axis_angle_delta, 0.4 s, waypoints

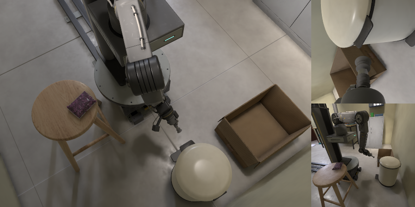R 473 -2 398, 76 17 -62, -41 -62 -67, 40. Camera 680 -253 1472, -33 20 -92, 52 86 0

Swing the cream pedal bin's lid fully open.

position: 1.5 0.0 -5.4; rotation: -0.03 -1.00 0.05 1.0
